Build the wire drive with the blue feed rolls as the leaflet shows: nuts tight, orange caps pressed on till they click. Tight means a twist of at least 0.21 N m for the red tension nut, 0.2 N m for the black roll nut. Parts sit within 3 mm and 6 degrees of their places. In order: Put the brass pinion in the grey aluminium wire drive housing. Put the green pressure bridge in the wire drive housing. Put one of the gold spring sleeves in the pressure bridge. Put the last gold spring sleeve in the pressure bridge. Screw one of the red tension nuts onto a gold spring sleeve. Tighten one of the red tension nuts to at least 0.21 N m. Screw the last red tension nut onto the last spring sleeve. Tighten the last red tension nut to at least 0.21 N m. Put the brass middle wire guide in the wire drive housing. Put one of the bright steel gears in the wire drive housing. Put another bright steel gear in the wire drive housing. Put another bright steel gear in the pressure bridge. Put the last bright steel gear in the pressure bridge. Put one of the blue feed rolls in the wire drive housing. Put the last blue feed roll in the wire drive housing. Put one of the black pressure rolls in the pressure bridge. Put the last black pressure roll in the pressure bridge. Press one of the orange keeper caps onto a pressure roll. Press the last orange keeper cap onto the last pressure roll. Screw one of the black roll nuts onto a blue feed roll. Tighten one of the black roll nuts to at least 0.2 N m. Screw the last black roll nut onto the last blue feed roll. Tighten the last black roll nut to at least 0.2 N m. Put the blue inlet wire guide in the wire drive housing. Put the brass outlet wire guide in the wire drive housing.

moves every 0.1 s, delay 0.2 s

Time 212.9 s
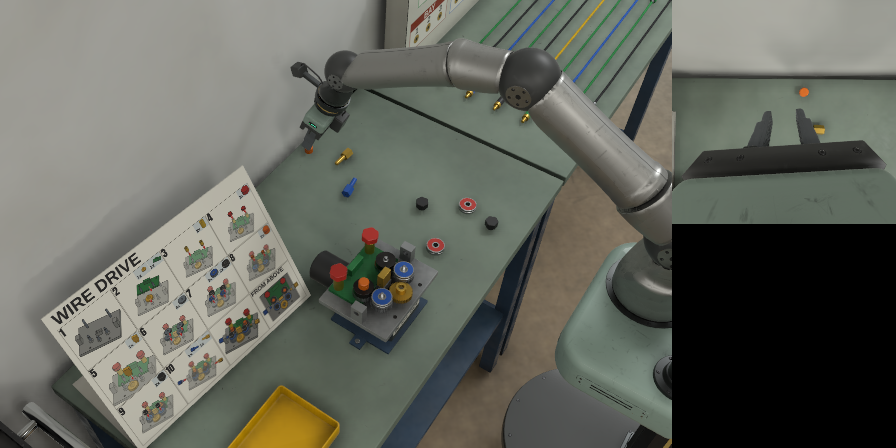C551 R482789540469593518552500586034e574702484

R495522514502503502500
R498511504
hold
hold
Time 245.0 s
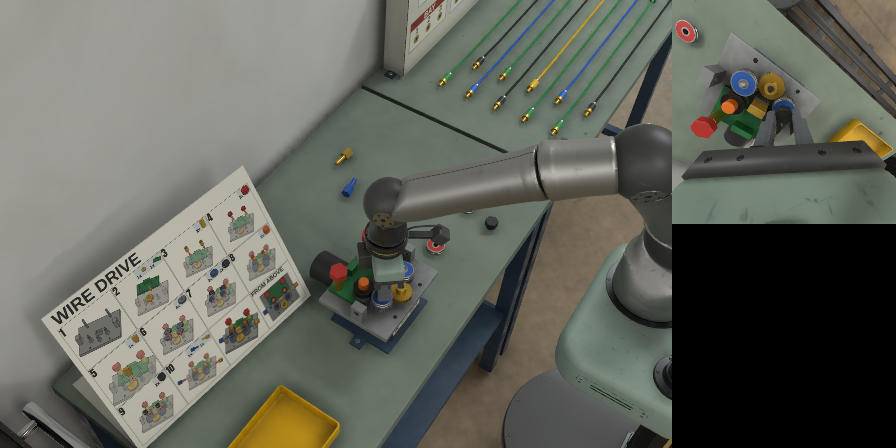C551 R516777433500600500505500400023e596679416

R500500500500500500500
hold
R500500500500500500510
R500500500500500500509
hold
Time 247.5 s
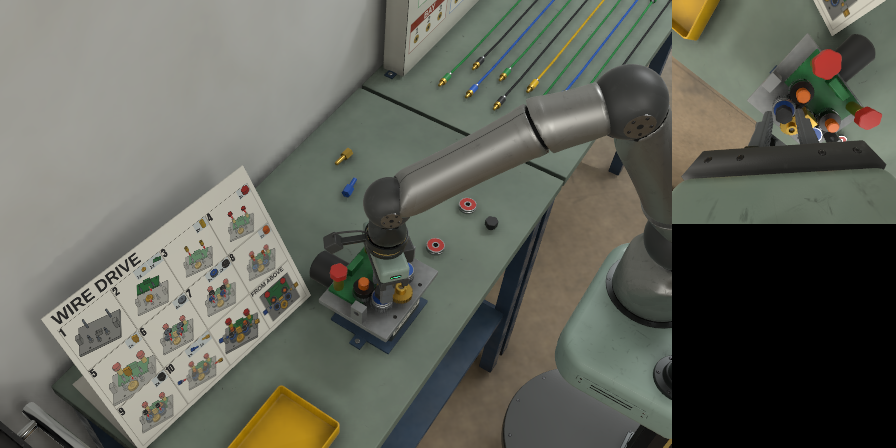C551 R516777433500600500464500593032e595674439

R500500500501442500500
R500500500500442500500
R500500500500442499500e498501509
R500500500500442500500
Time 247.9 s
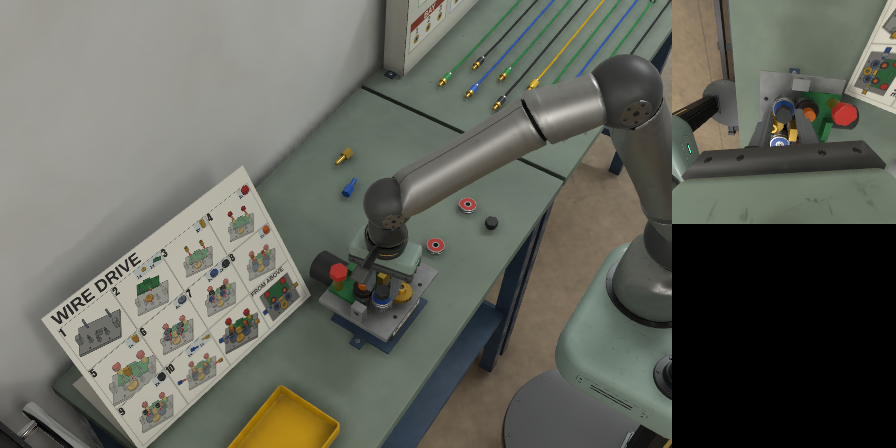C551 R516777433500600500405500530032e595674445

R500500499500441500500
R500500501500442500500
R500500500500442500500
R500500500500441500500
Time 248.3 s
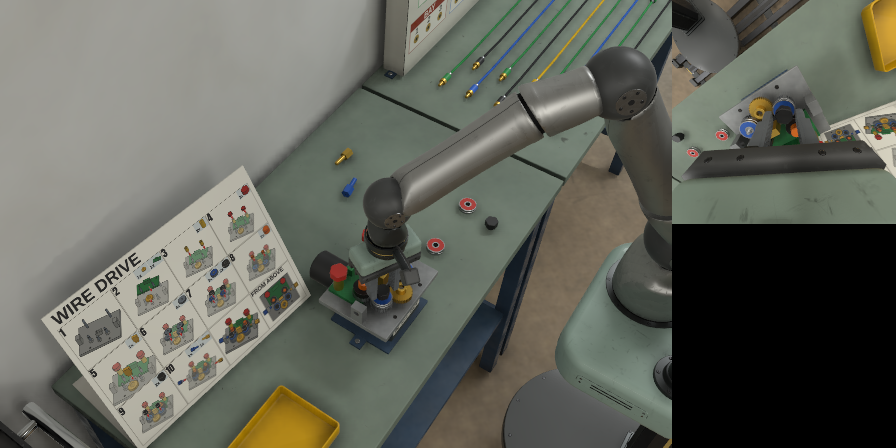C551 R516777433500600500417500444032e594675450

R500500500500442500500
R500500500500452500468e498502509
R500500500500474500500
hold
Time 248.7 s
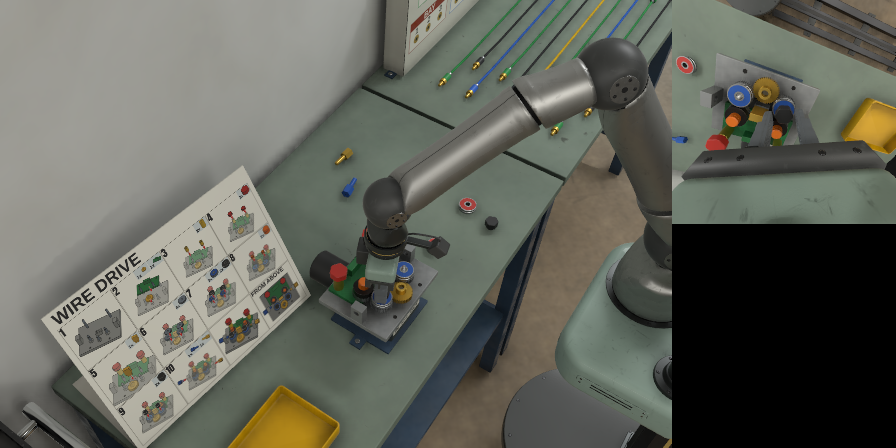C551 R516776433500600500490500401032e593676456

R500500500500499500500
R500500500500509500500
R500500500500533500500
R500500500500551500500
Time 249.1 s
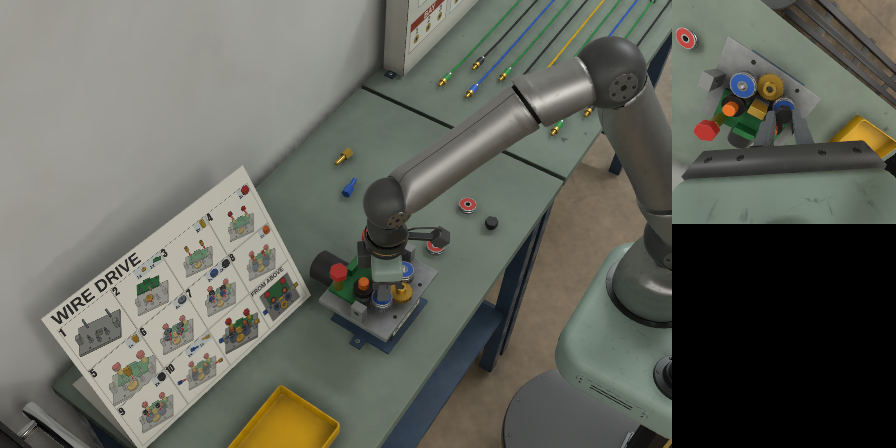C551 R516776433500600500502500400024e593676457

R500500500500557500500
R500500500500558500500
R500500500500559500500
R500500500500558500500
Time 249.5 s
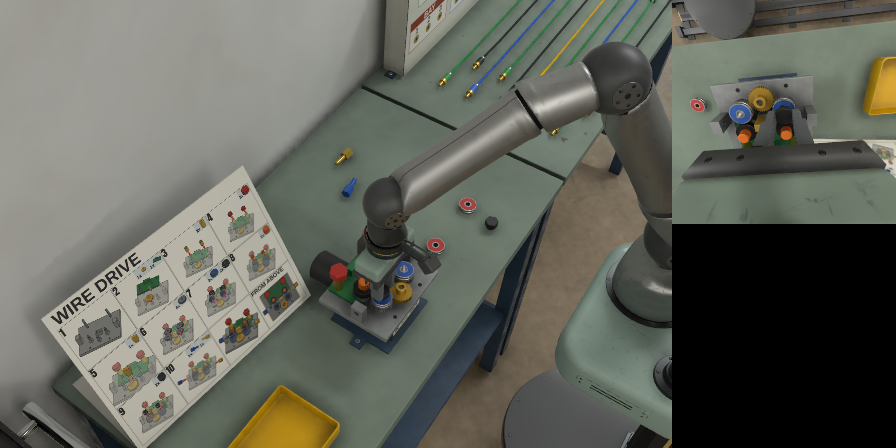C551 R516777433500600500433500426024e593675453

R500500500500558500500
R500500500500559500500e502498484
R500500500500558500500
R500500500501558500500
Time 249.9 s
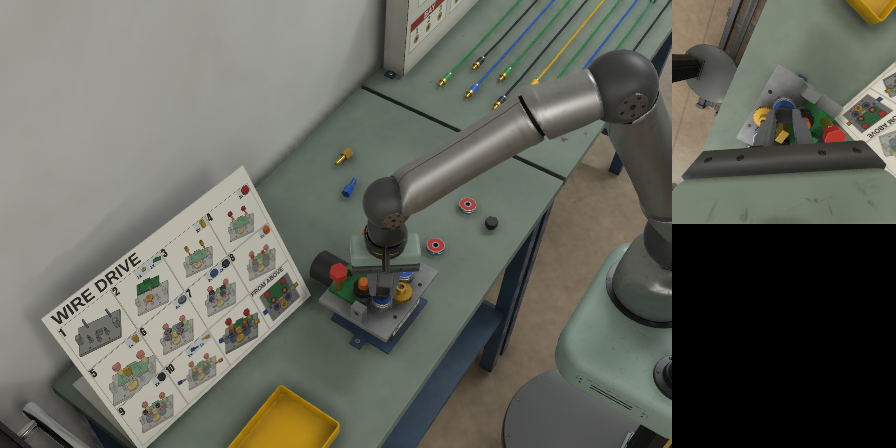C551 R516777433500600500400500507024e594674448

R500500500500558500500
R500500500500559500500
R500500500500558500500
R500500500500558500500
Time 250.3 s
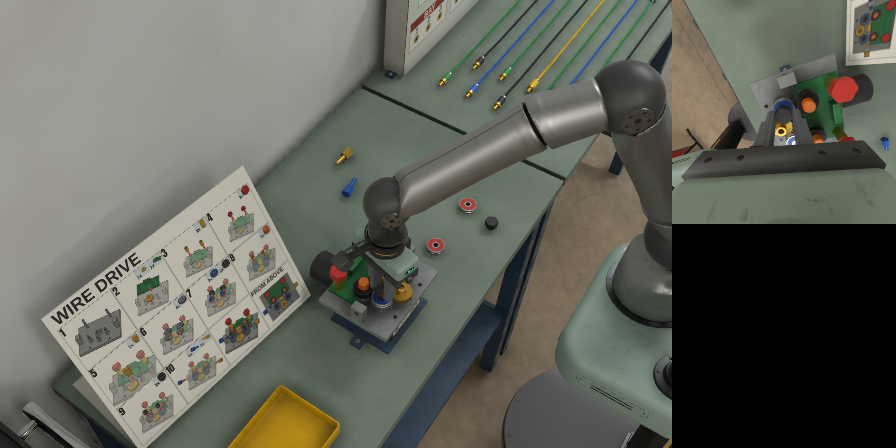C551 R516777433500600500443500582024e595674442

R500500500500558500500
R500500500500559500500
R500500500500559500500
R500500500500558500500
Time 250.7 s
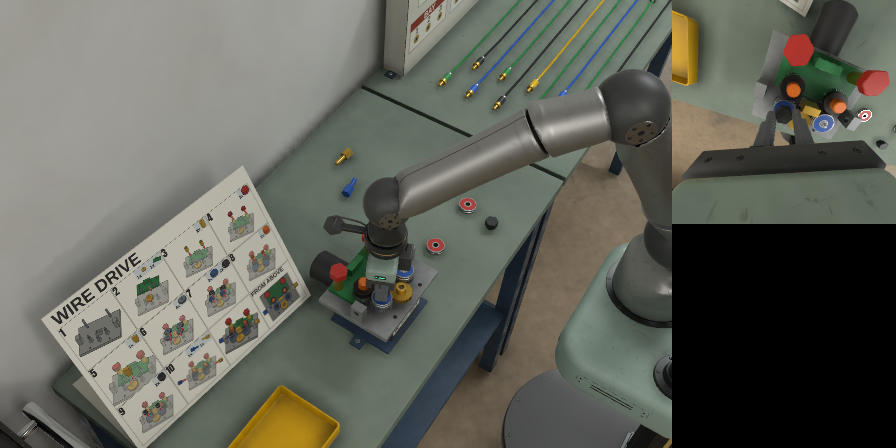C551 R516777433500600500529500596024e595674437

R500500500500558500500e501503485
R500500500500558500500
R500500500500558500500
R500500500500558500500
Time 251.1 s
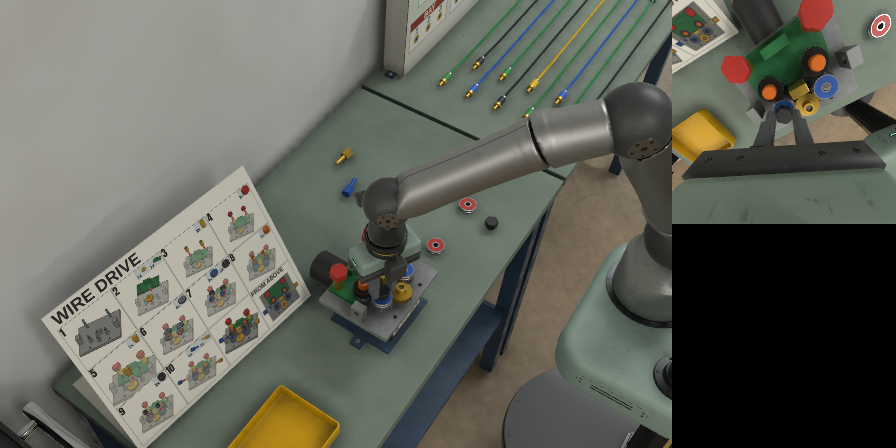C551 R516777433500600500593500537024e596675431

R500500500500558500500
R500500500500558500500
R500500500500559500500e501505482
R500499500500559500500
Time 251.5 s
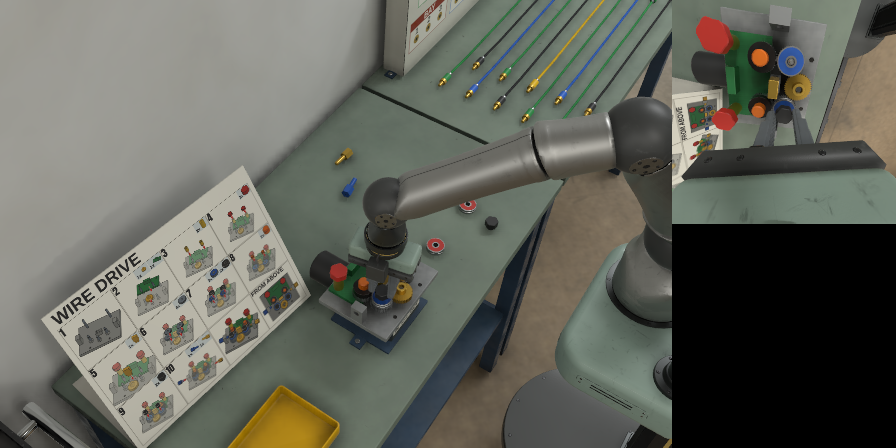C551 R516777433500600500587500451024e596676426

R500499500500558500500
R500499500500548500500
R500499500500526500500
hold
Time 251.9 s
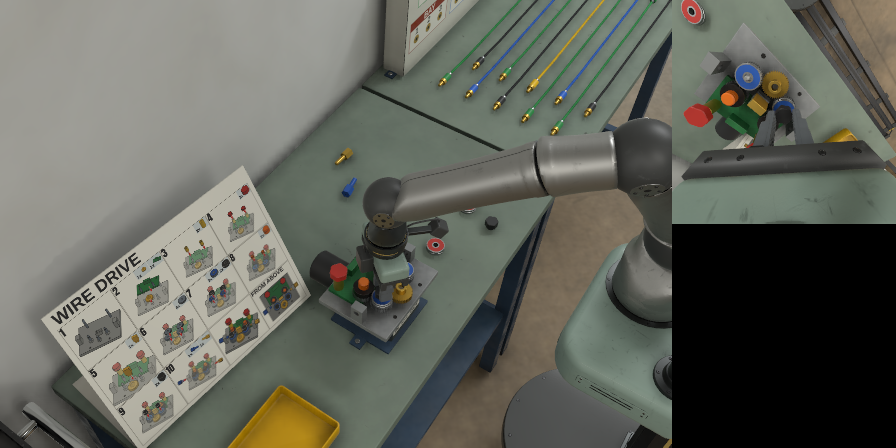C551 R516777433500600500517500402024e596678418

hold
R500499500500500500510
R500499500500500500509
hold
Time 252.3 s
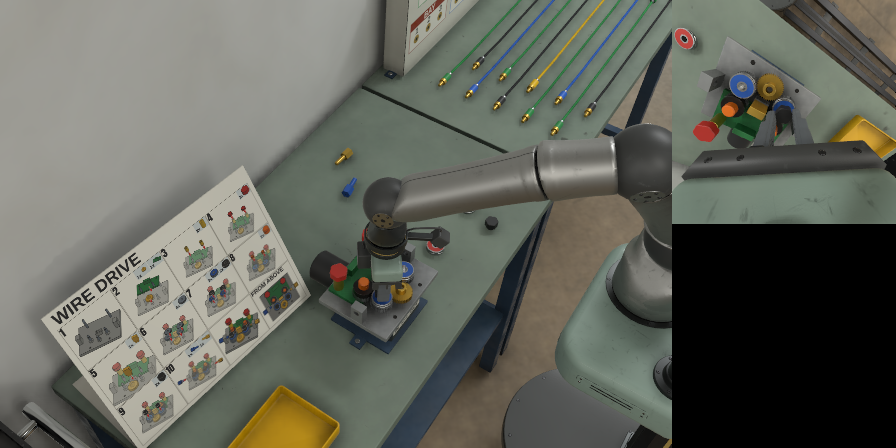C551 R516777433500600500504500400024e596679416

hold
R500501500500498500500
R500501500500480500500
R500500500500458500500
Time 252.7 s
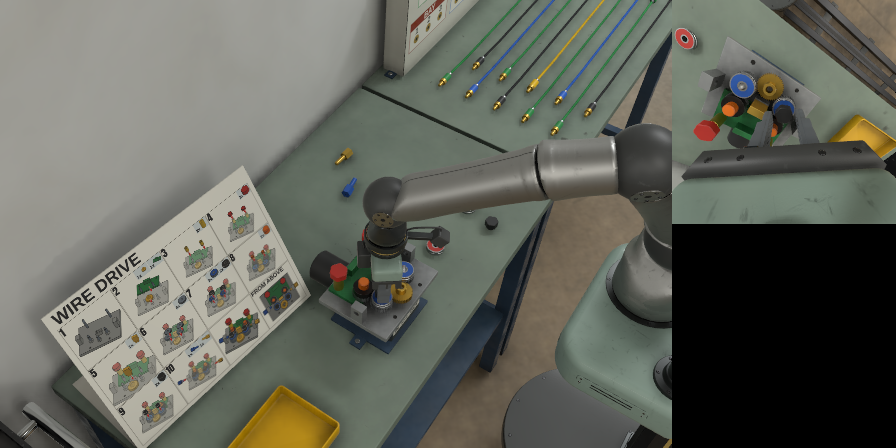C551 R516777433500600500503500400033e596679416

R500499500500446500500
R500499500500444500500
R500500500500444500500
R500500500500443500500
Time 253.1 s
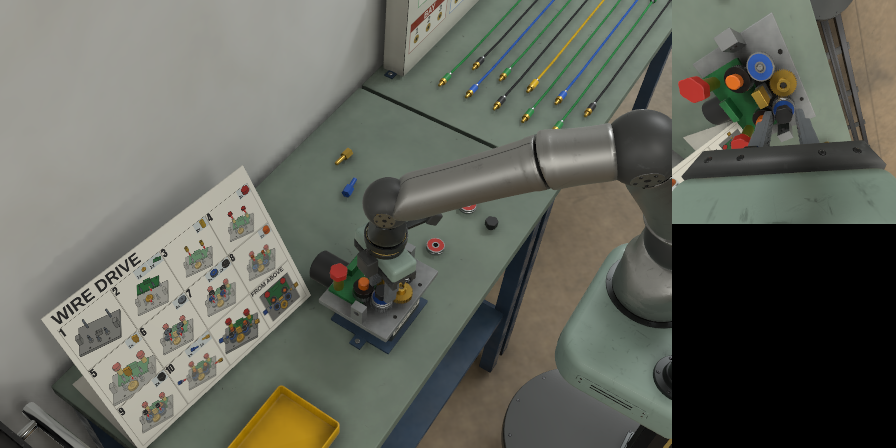C551 R516777433500600500563500423033e596677421

R500500500500443500500
R500499500500444500500
R500500500500443500500e499498510
R500500500500444500500
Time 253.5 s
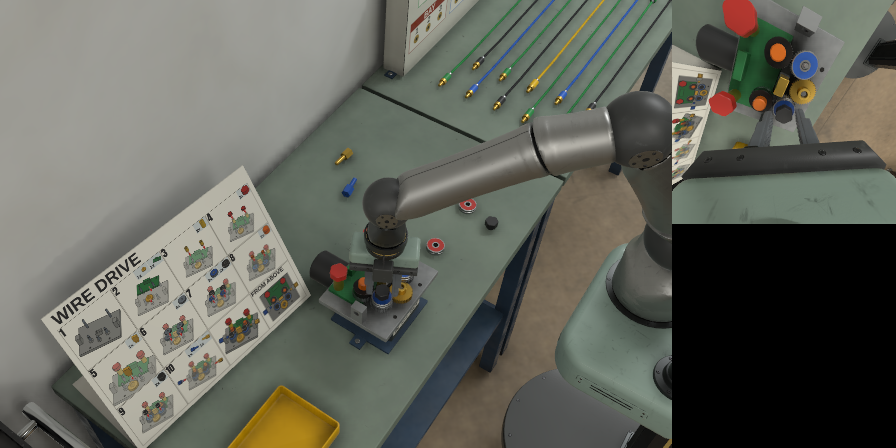C551 R516776433500600500600500498033e596675428

R500503500500455500500
R500506500500470500467
R500506499500484499500
hold
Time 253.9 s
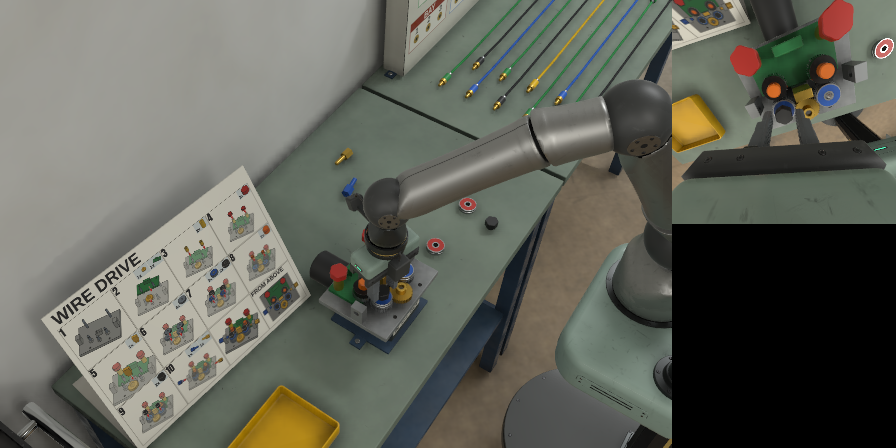C551 R516777433500600500574500567031e596675432

R500503500500499500500
R500503500500501500500
R500503500500517500500
R500503500500536500500
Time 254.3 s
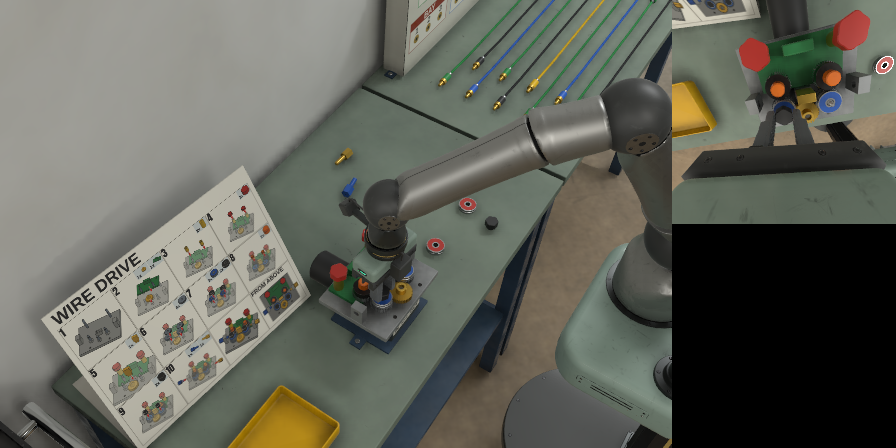C551 R516778433500600500568500574024e595675433

R500503500500546500500
R500503500500549500500
R500503500500549500500
R500503500500549500500
